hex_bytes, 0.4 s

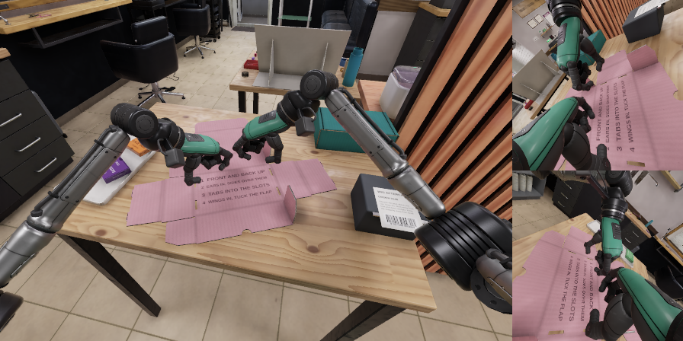R 12 364 408, -1 100 2, -98 -1 19, 20, tips 17 23 106, 17 71 107, 7 44 74, -10 40 66, -21 39 60. L -105 396 386, 2 100 2, -78 3 -63, 32, tips 16 -15 107, 16 -79 108, 6 -44 74, -9 -40 66, -21 -39 59. Base. Head -6 34. Camera 433, 1 69 72, 100 -2 0

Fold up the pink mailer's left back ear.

8B67FAA1C8107FC781C7C8008008008008008008008008008008008008008008003B09397E387D7EE536B2580080080080180C801800800800800800800800800800800800800800800
